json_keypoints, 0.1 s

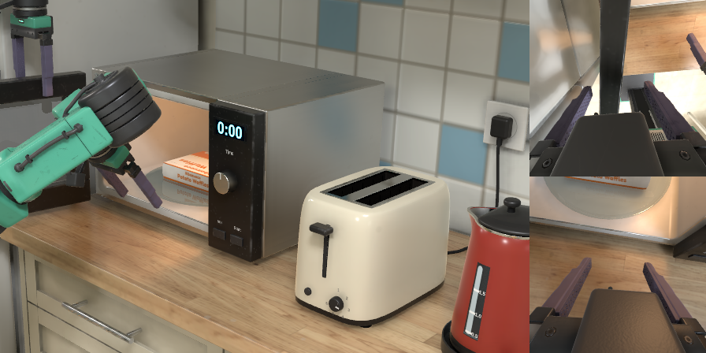R 471 -78 45, 61 5 -79, 7 -100 0, 80. L 419 167 221, 0 0 -100, 0 -100 0, 80. Camera -535 -1293 604, 71 63 -31, 67 -74 3
{"right": {"points": [398.1, -84.3, 139.7, 467.3, -28.6, 44.8, 474.8, -128.3, 44.3]}, "left": {"points": [419.1, 167.2, 340.7, 418.7, 117.2, 220.7, 418.7, 217.2, 220.7]}}

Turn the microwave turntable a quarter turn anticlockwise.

{"right": {"points": [394.2, -83.5, 141.2, 460.7, -28.1, 44.3, 468.1, -127.8, 43.9]}, "left": {"points": [418.5, 167.1, 340.7, 418.4, 117.1, 220.7, 418.4, 217.1, 220.8]}}
